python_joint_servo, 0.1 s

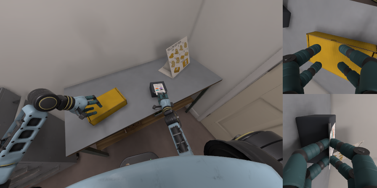R joints -22 -4 2 104 -34 -2 31, 509 -251 79, 98 -8 -17, 17 -1 98, 0, tips 19 -5 130, 19 6 130, -19 5 131, -19 -6 130. L joints 12 49 -15 127 66 -85 -18, 427 179 191, 26 -43 -86, -44 74 -50, 30, tips 18 23 131, 19 -23 131, -19 -23 131, -19 23 131. Torso joints 762. Base. Head -12 53. Camera 125 -15 654, 59 -13 -80, -21 -98 0
right.servo_j([-0.381, -0.068, 0.042, 1.819, -0.593, -0.043, 0.547])
right.gripper.move(0.000)
right.move_thumb(0.019, -0.005, 0.130)
right.move_index(0.019, 0.006, 0.130)
right.move_middle(-0.019, 0.005, 0.131)
right.move_ring(-0.019, -0.006, 0.130)
left.servo_j([0.208, 0.853, -0.255, 2.220, 1.156, -1.481, -0.311])
left.gripper.move(0.030)
left.move_thumb(0.018, 0.023, 0.131)
left.move_index(0.019, -0.023, 0.131)
left.move_middle(-0.019, -0.023, 0.131)
left.move_ring(-0.019, 0.023, 0.131)
torso.move(0.762)
base.move(0.000, 0.000, 0.000)
head.move(-0.214, 0.927)

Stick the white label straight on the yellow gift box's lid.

right.servo_j([-0.388, -0.062, 0.038, 1.830, -0.589, -0.051, 0.549])
right.move_thumb(0.019, 0.009, 0.123)
right.move_index(0.019, -0.014, 0.119)
right.move_middle(-0.019, -0.017, 0.117)
right.move_ring(-0.019, 0.015, 0.118)
